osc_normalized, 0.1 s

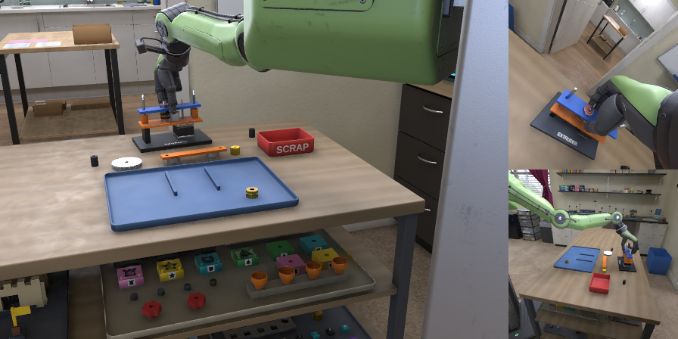R 680 -449 951, -4 -6 -100, 83 -55 0, 28, tips 15 25 124, 24 68 125, 7 68 125, -10 40 61. Base. Camera -135 445 1245, 51 -78 -36, -84 -54 -1

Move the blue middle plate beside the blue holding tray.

[0.000, 0.000, 0.043, -0.007, 0.001, 0.000, 0.73, 0.000, 0.000, 0.000, 0.000, 0.000, 0.000, 0.000, 0.000, 0.000, 0.000, 0.000, 0.000, 0.000, 0.000, 0.000]
